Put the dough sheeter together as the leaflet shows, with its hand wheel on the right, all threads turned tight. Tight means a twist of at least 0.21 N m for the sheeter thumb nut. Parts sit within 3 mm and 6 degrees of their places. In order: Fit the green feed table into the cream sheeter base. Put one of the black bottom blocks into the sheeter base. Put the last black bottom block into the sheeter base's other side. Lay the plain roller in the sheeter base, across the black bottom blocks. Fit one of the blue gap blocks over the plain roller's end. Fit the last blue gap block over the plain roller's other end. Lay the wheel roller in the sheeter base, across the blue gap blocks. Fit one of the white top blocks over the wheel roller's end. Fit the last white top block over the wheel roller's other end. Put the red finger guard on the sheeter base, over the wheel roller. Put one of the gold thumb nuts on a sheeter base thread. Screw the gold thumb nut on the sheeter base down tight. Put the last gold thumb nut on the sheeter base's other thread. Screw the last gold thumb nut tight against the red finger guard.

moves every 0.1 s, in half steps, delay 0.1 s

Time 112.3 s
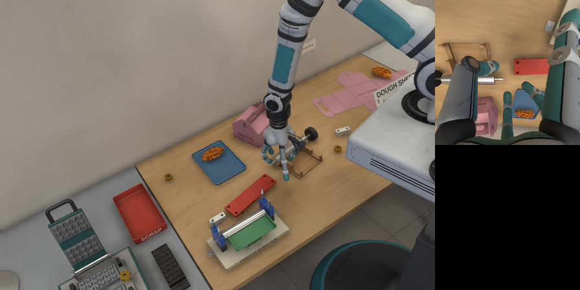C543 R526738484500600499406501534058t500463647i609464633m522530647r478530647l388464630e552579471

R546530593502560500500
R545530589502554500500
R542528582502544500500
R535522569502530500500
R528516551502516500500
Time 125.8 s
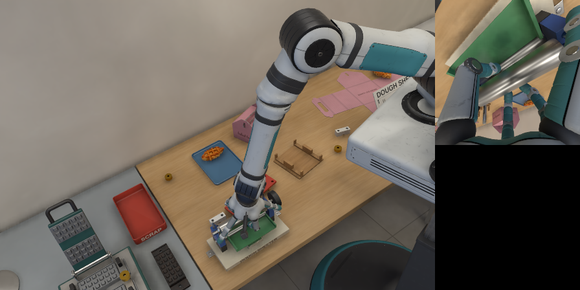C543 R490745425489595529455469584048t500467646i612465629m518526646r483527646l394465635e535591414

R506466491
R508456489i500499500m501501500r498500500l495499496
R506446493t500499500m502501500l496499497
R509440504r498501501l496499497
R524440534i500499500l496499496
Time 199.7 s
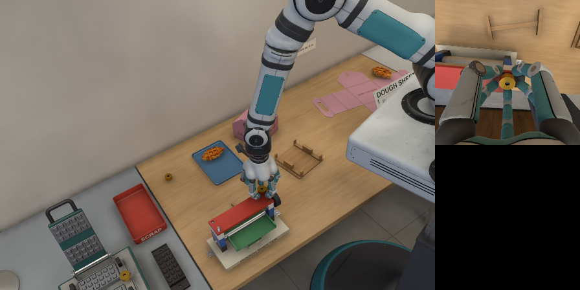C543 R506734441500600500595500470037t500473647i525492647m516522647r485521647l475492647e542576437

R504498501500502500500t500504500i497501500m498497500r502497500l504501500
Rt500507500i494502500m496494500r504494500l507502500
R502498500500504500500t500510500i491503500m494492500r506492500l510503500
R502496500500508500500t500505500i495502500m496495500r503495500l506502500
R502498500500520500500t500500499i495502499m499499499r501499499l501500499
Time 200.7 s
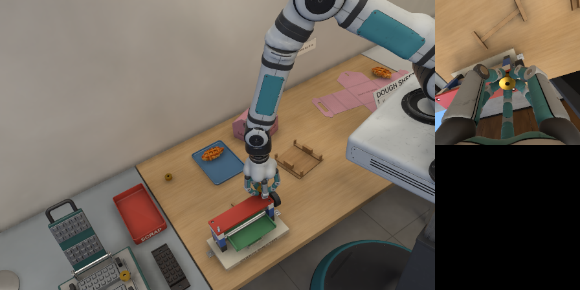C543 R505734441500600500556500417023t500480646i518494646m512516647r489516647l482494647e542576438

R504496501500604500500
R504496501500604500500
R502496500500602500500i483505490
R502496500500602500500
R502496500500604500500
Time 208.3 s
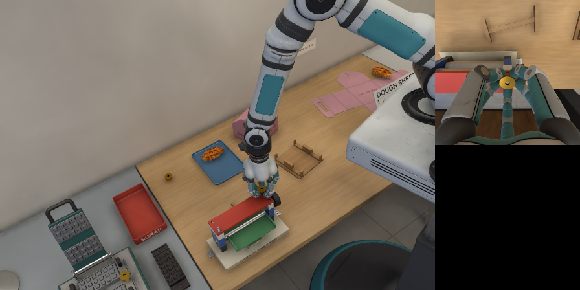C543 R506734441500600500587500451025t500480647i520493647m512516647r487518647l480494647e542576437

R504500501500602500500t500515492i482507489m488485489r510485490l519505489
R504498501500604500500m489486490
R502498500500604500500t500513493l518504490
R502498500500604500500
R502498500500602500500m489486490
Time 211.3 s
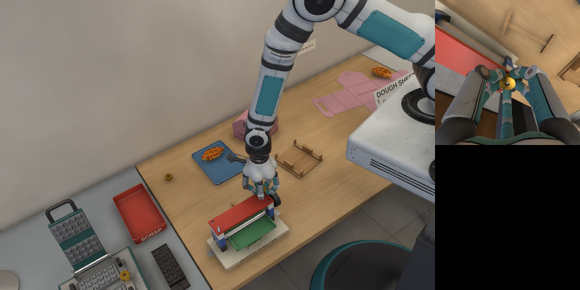C543 R505735441500600500600500508023t500481646i519494646m511516646r487516646l481493646e542577438

R504496501500502500500
hold
Rt500509495i488505494m493490494r508491494l513503494
Rt500503498i497501498m498497498r503497498l504501498
R504498499500496500500t500499500i501500500m500501500r499500500l499500500
R504498499500494500500m500501500r500501500
R502498500500490500500m500501500r500501500
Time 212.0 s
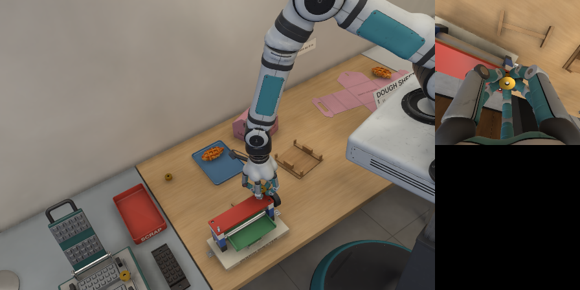C543 R506735441500600500600500506025t500479647i520493646m511517646r486517646l480493647e542576438

R502498500500474500500t500500499i501500500m500501500r500501500l499500500
R504498501500454500500t500497499i503499499m502503499r499503499l497499499
R504498499500426500500t500494500i505498500m504504500r497505500l495498500
R502498498500404500500t500494500r498505500l496499500
R502498500500396502500r499502501
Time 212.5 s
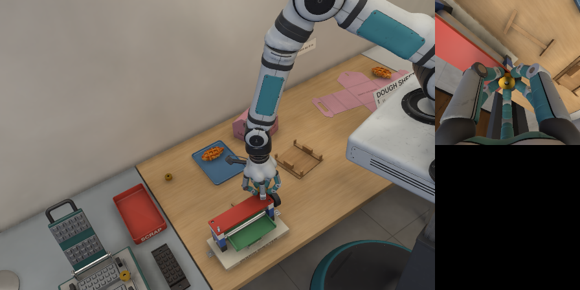C543 R506735441500600500588500548034t500475646i523493646m514520646r484520646l476492646e542577437

R502498500500394502500t500499500
R502498500500392500500t500501500
R502498500500392500500
R502498500500392500500
R502498500500392500500
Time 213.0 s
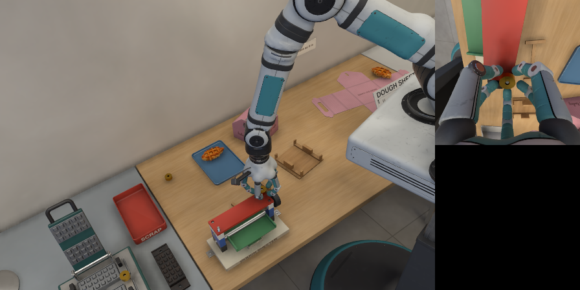C543 R506735441500600500507500600037t500473647i525492646m515521646r484521647l475492647e542577437

R502498500500392500500
R502498498500394502500
R502498498500394502500
R502498500500392500500
R504498501500392500500
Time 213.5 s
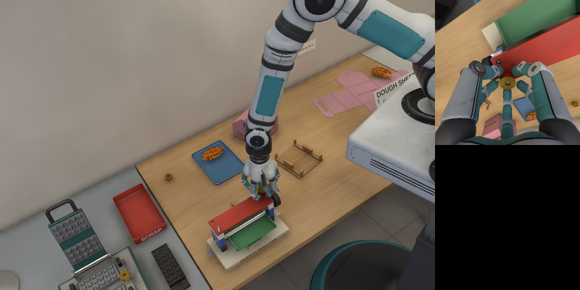C543 R506735441500600500420500560037t500473647i525492646m515522646r484521647l475492647e542576437

R504498501500392500500
R502498500500392500500
R502498500500392500500
R502498500500394500500
R502498498500394500500
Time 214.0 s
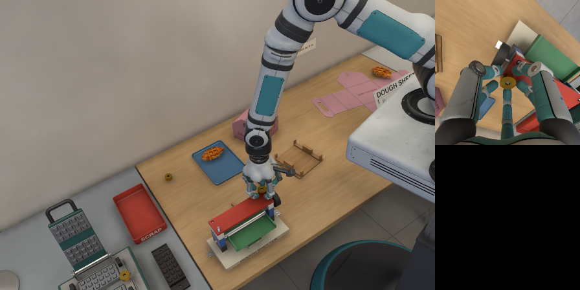C543 R506735441500600500406500465037t500473647i525492646m515522646r484521647l475492647e542577438

R502498498500392500500
R504498501500392500500
R504498501500392502500
R502498500500392502500
R502498500500392500500
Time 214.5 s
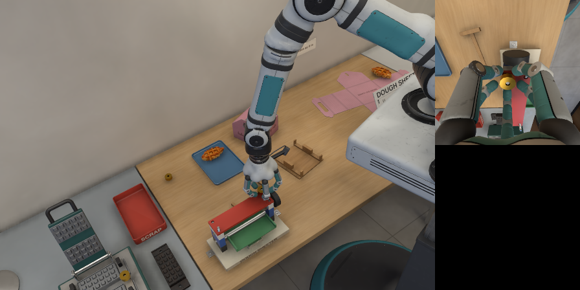C543 R506735441500600500479500402037t500473647i525492646m515522646r484521647l475492647e542577438

R502498500500394500500
R502498498500394500500
R504498499500392500500
R504498501500392502500
R504498501500392502500
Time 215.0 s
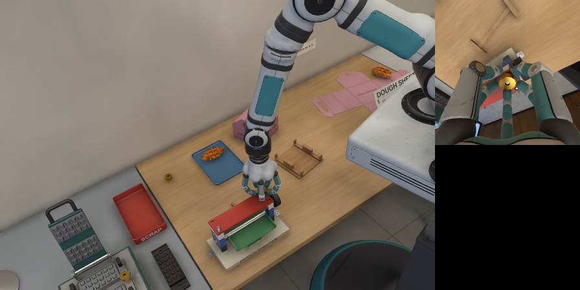C543 R506735441501600500571499429037t500473647i525492646m515522646r484521647l475492647e542577438

R502496500500416500500
R502498500500460500500
R502498500
hold
R502498498500500500500
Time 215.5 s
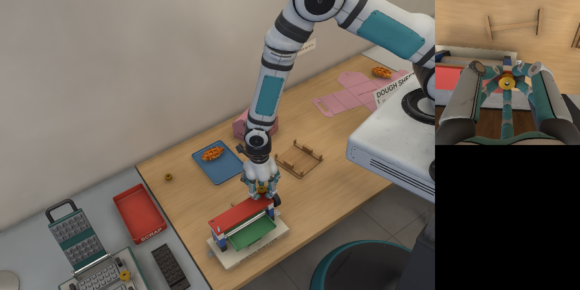C543 R506735441500600500595500470037t500473647i525492646m515522646r484521647l475492647e542576438

Rt500503500i497501500m498497500r503497500l503501500
R502498500t500507500i494502500m496494500r505494500l507502500
R502498500500504500500t500510500i490503500m494492500r507492500l510503500
R502498500500506502500t500505500i495501500m497496500r504495500l505502500
R504498501500514502500t500500499i495502500m500500499r501499500l501500500
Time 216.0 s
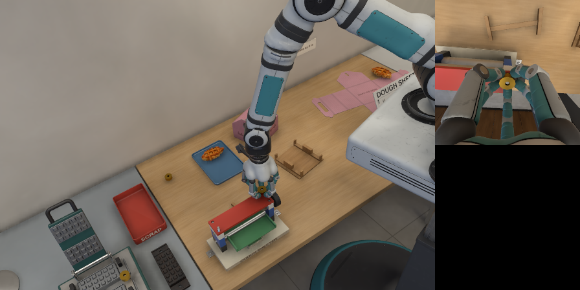C543 R505734441500600500595500468026t500480648i519494647m513517648r488517648l480493648e542576438

R504498501500526500500t500506497i494502497m495493496r505492496l508503496
R502500500500550500500t500514493i483506490m488484490r511483489l519506489
R502498500500578500500t500522488i474509482m483477482r517475480l529509481
R504498501500596500500t500522487i472509480m482475480r518474478l530509479
R502498500500602500500l529510480
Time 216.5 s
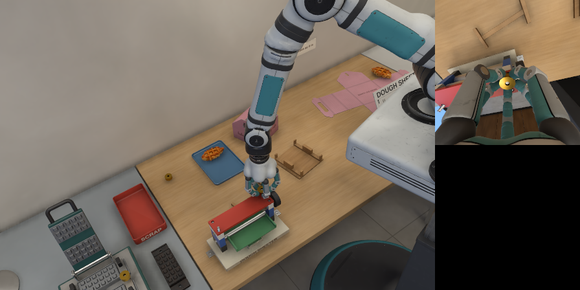C543 R506735441500600500564500423023t500481646i518495646m512516646r489516647l482493647e542577438

R502496500500604500500i473508481l528510480
R502496500500604500500
R504496501500604500500m481476480r517474479
R504496501500604500500
R502496500500604500500
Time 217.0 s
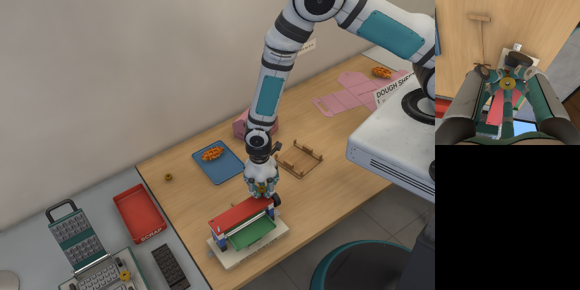C543 R506735441500600500473500404022t500481646i518495646m512516646r490516647l482494646e542577438

R502496500500604500500
R502496500500602500500
R502496500500602500500
R502496500500604500500
R504498501500604500500
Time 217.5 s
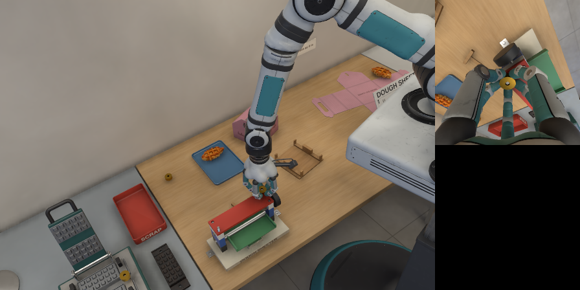C543 R506735441500600500406500467022t500481646i518494646m512516646r490516647l482494646e542577437

R504498501500604500500
R502496500500604500500
R502496500500606500500i473511480r513472479l527507481
R502496500500606500500i475515481m478480481r510470480l529502482
R504496501500604500500i477519482m476483482r506469481l530497482
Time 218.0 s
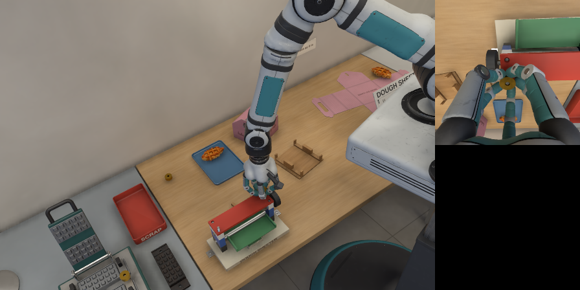C543 R506735441500600500419500559022t500481646i514488645m516511646r496519646l481500646e542577437

R504496501500604500500i478521481m474485482r505468480l530495482
R504496501500604500500i479522481r504467480l531494482
R504496501500582500500i479523481m473486482r503467480l531493481
R502498500500492500500t501521487i480525481r502466480l532491481
Rt501521487i480526481m472487482r501465479l532489480
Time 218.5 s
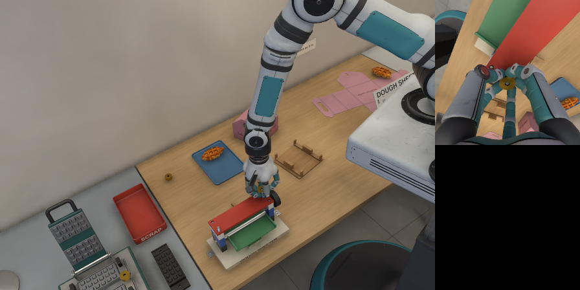C543 R505735441501600500466500594021t500481646i515489645m515511645r495518646l481499646e541577437

hold
Rt501521487i480525481m475486482r504466479
hold
Rt501519490i480520483m478487486r508470481l530499482
Rt500508496i491507494m492494495r504489494l513500494
Rt500499500i500499500m501500500r500500501l500501500
Ri501500500r499500500l499500500
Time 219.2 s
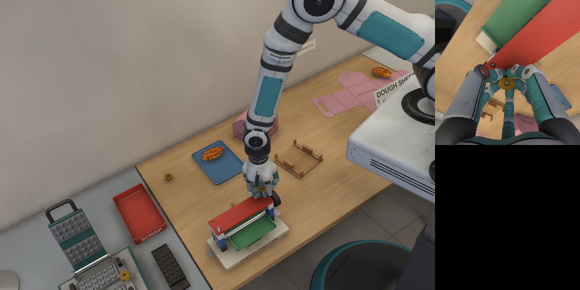C543 R505735441501600500459500591023t500480647i515489646m513513646r493518647l479497647e541577437

Rt500499500i501501500m500501500r499500500
Ri501501499r498500499l500499499
Rt500498499i502501499m500502499r497501499l498498499
Rt500495499i506501499m502506499r494504499l495496499
Rt500494499i508502500m502508499r492504499l495496500
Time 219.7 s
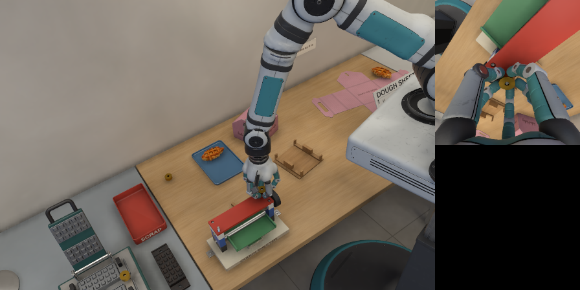C543 R505735441501600500460500592029t500477646i518488645m515515646r491520646l477495646e541577437

Rt500496500i508503501m501507500r493502500l497497500
Rt500499501i504502502m500503502r496500501l500498501
Rm500501501r499499501
Ri500501501
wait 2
R504474499
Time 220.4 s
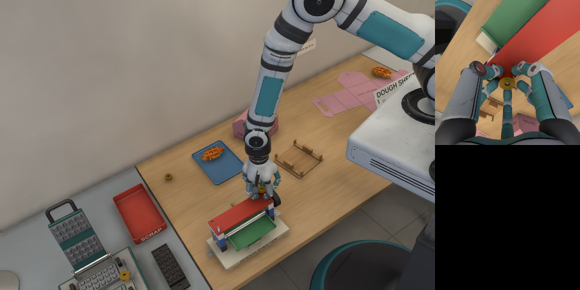C543 R505735441501600500460500592037t500473647i525492647m516521646r484522647l475492647e541577437

R504450499
R502440500500500502500
R504446501
R502466500
R502486500
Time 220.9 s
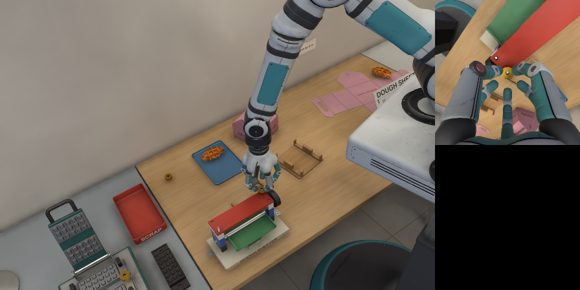C543 R506723441500600500460500592037t500473647i525492647m516521646r484522647l475492647e549568437

hold
hold
hold
B506505500
B516514500
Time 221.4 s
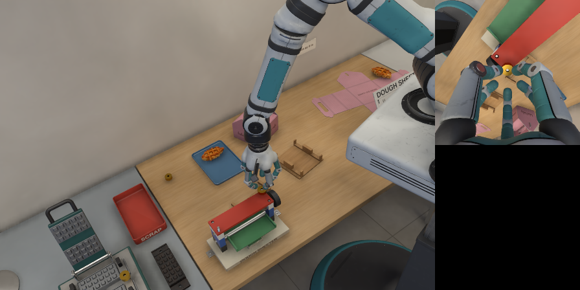C543 R505722441500600500460500592037t500473647i525492647m516521646r484522647l475492647e548568437

B528524500
B537532499
B543537499
B544538499
B542536499
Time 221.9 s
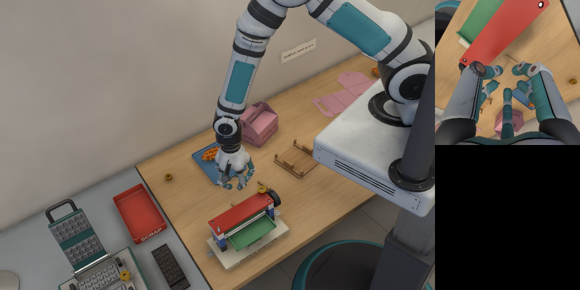C543 R479723444500600500460500592037t500473647i525492647m516521646r484522647l475492647e522568439

B537532499
B529525500
B519516500
hold
hold
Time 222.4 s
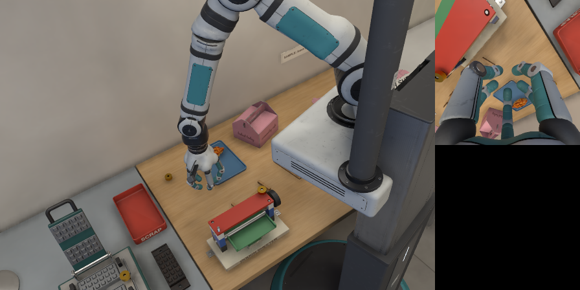C543 R461723446500600500460500592037t500473647i525492647m516521646r484522647l475492647e505567441

hold
hold
hold
hold
hold
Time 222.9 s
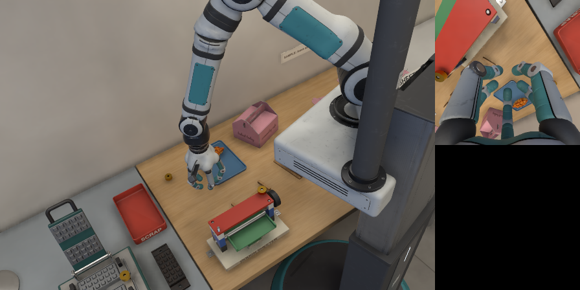C543 R462723446500600500460500592037t500473647i525492647m516521646r484522647l475492647e505568441

hold
R488510518500496500500t500499500i501500500m501501501r499501500l499500500
R468522538500488500500t500495500i505499500m503504501r497504500l495499500
R449534559500470500500i505498500m503504500l495498500
R438540571500452502500
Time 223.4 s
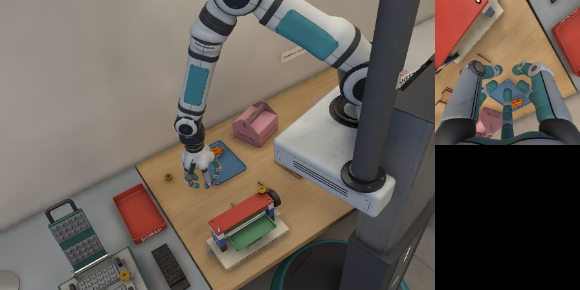C543 R455727453500600500450501587044t500470647i528491647m518524647r483524647l472491647e501574445

R435544576500440500500
R433546578502436500500l499500500
R431546576502436502500
R429544575502436502500
R429544575500436502500
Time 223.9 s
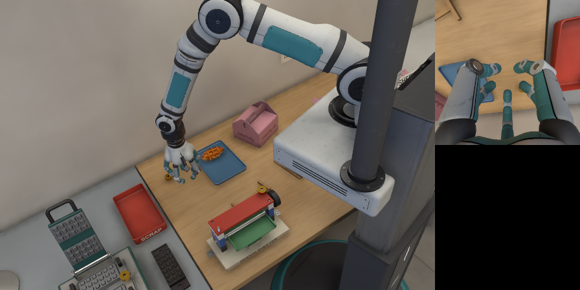C543 R436740474501600500411501545047t500468647i530490647m519525646r482526647l470490647e492593457

R429544575500438502500
R432542572502442502500
R439538567502450502500
R452530553502468502500
R466520538502484502500
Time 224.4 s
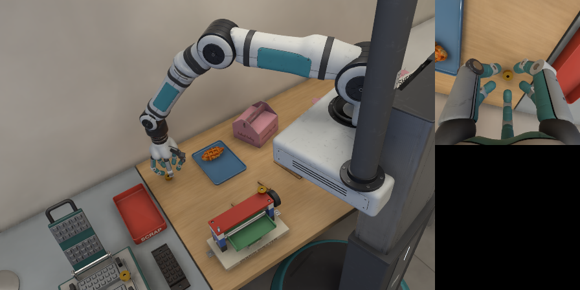C543 R419752492501600499400501500047t500468647i530490647m519525646r482526647l470490647e488618465

R484508519
R497500505
hold
hold
R497526495
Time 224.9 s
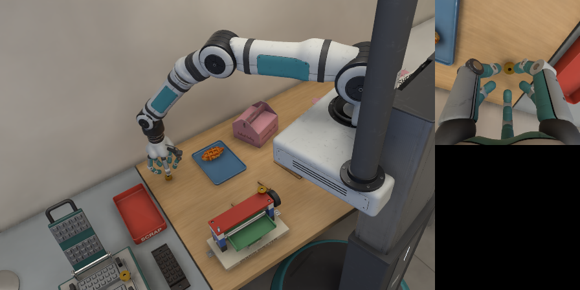C543 R416753494500600500400500497047t500468647i530490647m519525646r482526647l470490647e488622466

R493554493
R497562493
R500548498
R502526500
hold
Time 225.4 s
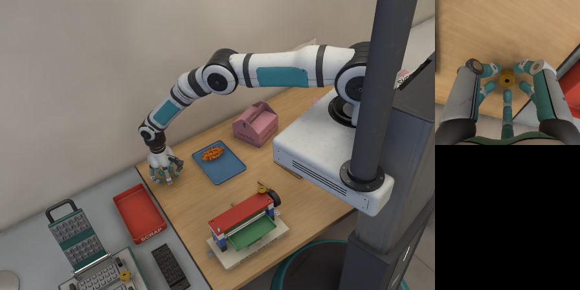C543 R415766493500600500400500497047t500468647i530490647m519525646r482526647l470490647e488637465

hold
hold
Rt500503500i498501500m499499500r501498500l502501500
Rt500506500i494502500m497496500r503496500l506502500
Rt500509500i491503500m495493500r505493500l509503500
Rt500511500i489504500m494491500r506491500l511503500
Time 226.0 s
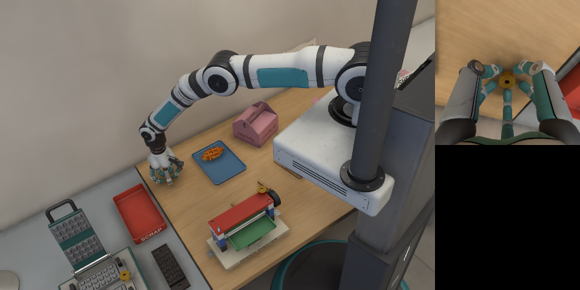C543 R415766494500600500400500497039t500474647i526491647m517523647r484523647l474492647e488637465

Rt500511500i489504500m493491500r507490500l511503500
Rt500501500i494502500m495494500r503495500l506502500
Rt500498499i499500499m500500499r504495500l501501499
Rt500506496i492502495m496494496r504495496l507502495
Rt500512495i486504492m493490493r508490493l513504492
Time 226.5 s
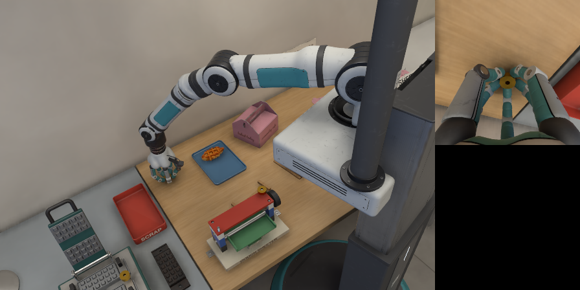C543 R415766494500600500400500497025t500479647i520493648m513517647r488515648l480493647e488637465

Rt500513495i484505492m491488493r509489492l515505492
Rt500510496i486504493m492490494r507490493l512504494
Rt500509496
hold
Ri487503494r507490494l512504494
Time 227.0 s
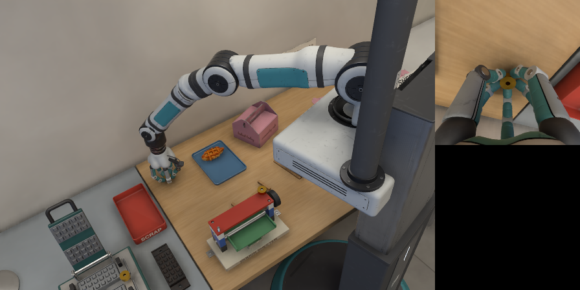C543 R415766494500600500400500497023t500481647i519495647m512517646r488516647l481494647e488637465

hold
R504492499
R507470493500498500500
R511446486500492500500
R523428468500474500500r507491494l511505494
R534424452500456500500t500510495i486503493m491490494r508490494l512506494
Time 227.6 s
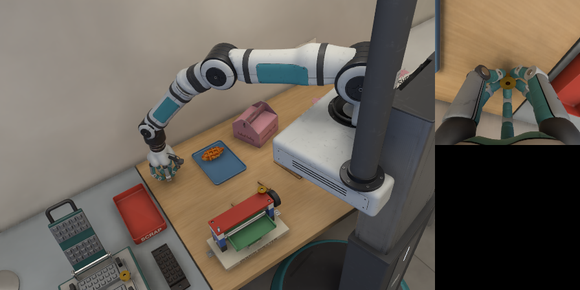C543 R416758491500600500400500492023t500481647i519495647m512517646r488516647l481494647e487623464

R538432446500444500500t500511495i484504492m490489493r509489493l514506493
R537444450500438500500t500512494i483504491m489487492r510487492l515506492
R535452450500436498500t500512494m489486491r510487491l516506491
R535452450500436498500r510486491
R537454450498434500500i483504491m489487491
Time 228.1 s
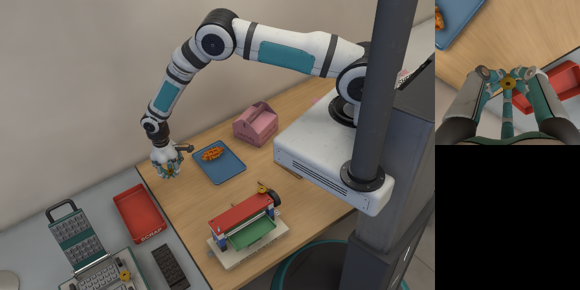C543 R426743478499600501419500442023t500482647i519495647m512517647r488516647l481495647e489600457

R537456450498434500500r510487492
R537458448500436498500
R538458446500436498500
R538460446500434500500
R538460446500434500500
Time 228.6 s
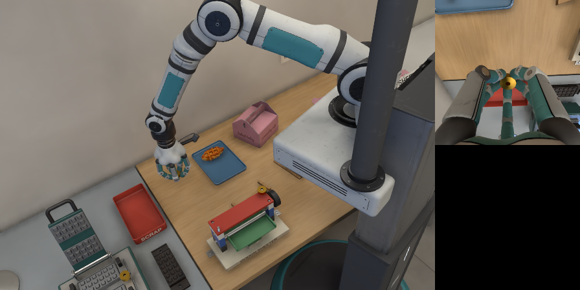C543 R435732464500600500467500406023t500482647i519495647m512517647r488516647l481495647e494585450

R538462446500436500500
R538462445500436500500
R538464445500436500500
R540464445498434498500
R540470443498434498500t500512494l515507492
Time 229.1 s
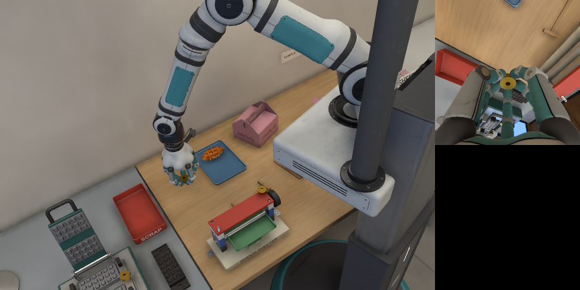C543 R445722449499600500527501404023t500482647i519495647m512517647r488516647l481495647e501573441

R541474441500436500500
R541480441500436500500
R541482439500436500500
R541486439500436500500
R542490437500434500500
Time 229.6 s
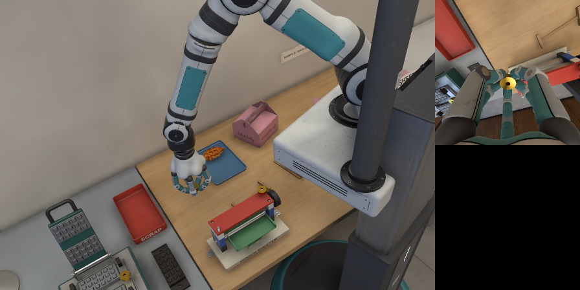C543 R455717432500600500577501436023t500482647i519495647m512517647r488516647l481495647e507565432

R542494437498434500500
R544498436498436500500
R547506430500442500500
R548516428500452500500
R536528446500468500500
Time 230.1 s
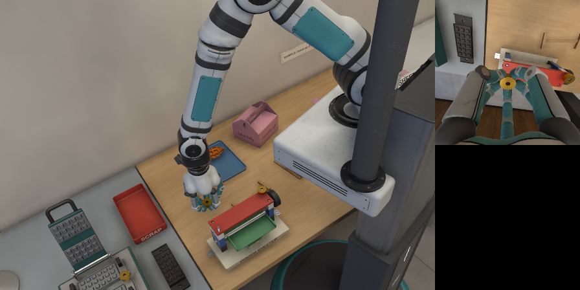C543 R466717414499600500599501489023t500482647i519495647m512517647r488516647l481495647e511563421

R523534470498484500500
R511524488
Rt500512493m488487491r510488492l515507491
hold
R502496502500500500500
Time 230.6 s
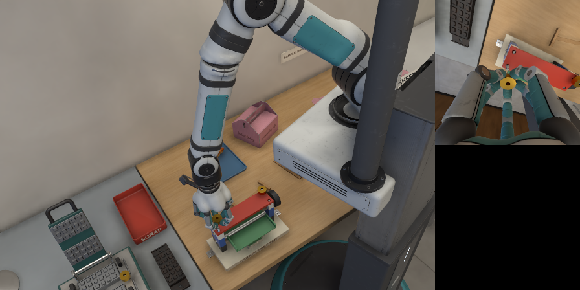C543 R470723408500600500600500500023t500482646i519495647m512517647r488516647l481495647e508566418

hold
hold
hold
R502502500
R500506500
R500508500
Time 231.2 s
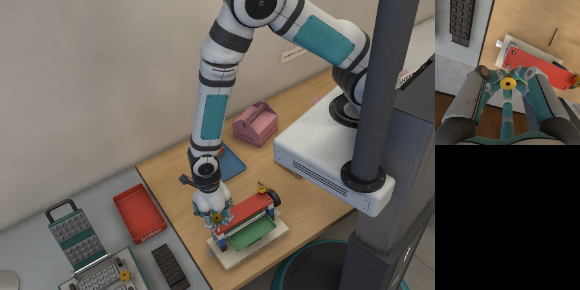C543 R470723408500600500600500500023t500482646i519495647m512517647r488516647l481495647e508566418

R500510500
R502510502500502500500
R502508502
R502508500
R500508500
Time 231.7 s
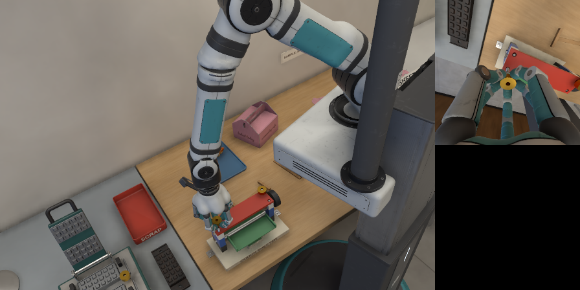C543 R469726409500600500600500499023t500482646i519495647m512517647r488516647l481495647e506569418

R500508500
R502508502r510489492l515507492
R502508500
R502508500
R502508500
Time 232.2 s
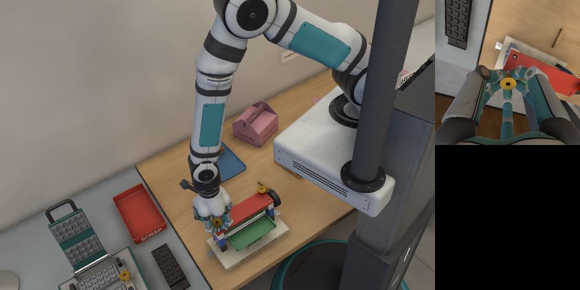C543 R469729409500600500600500499023t500482646i519496647m512518647r488517647l481496647e504571417

R502508500t499512494m487487490r511488491
R502508500
R502508500t499512494r510489492
R502508500
R502508500
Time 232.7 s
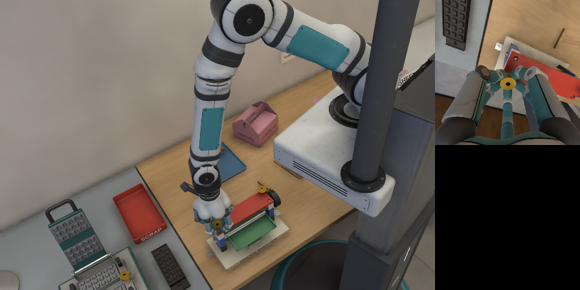C543 R469732409500600500600500499023t500483646i519496647m511518647r488517647l481496647e502573417

R502510500t499511494r511488492
R502508500
R502504500
R502498500
hold
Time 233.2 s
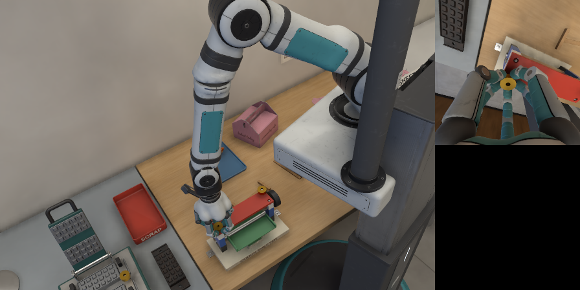C543 R469733409500600500600500499023t500483646i519496647m511518647r488517647l481496647e501574417

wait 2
Rt499511494i484502492
hold
R502498500500502500500t499513493i482503490m486484488r513485489l518508489
R502498500500506500500t499513493r514484489
R502498500502512500500t499513493
R502500500502528500500t499513493r513486490
R502500502500548502500t499513493i482504490r512486491l519508489
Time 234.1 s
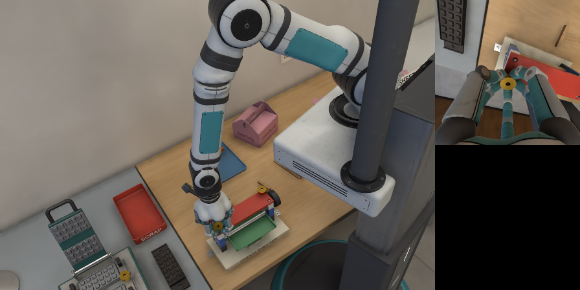C543 R469734408500600501599500488023t500483646i519496647m512518646r489517647l481496647e501574416

R502502502500576502500
R502502502500598500500t499513493l517507490
R502502502500606500500
R502502502500606500500
R502502502500606500500t499513493m485484488l518507490
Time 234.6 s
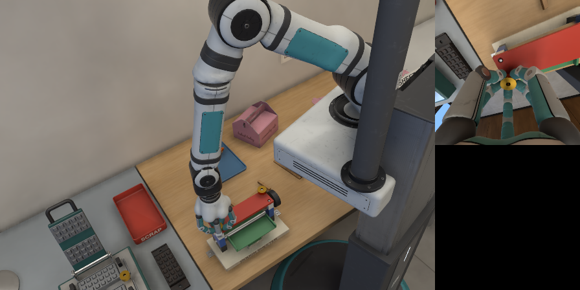C543 R469734409500600500557500418023t500483646i519496647m512518646r489517647l481496647e501574417

R504502503500608502500
R504502503500608502500
R502502500500608500500
R502502500500608500500
R502502500500608500500t499513493m484484488r512485490
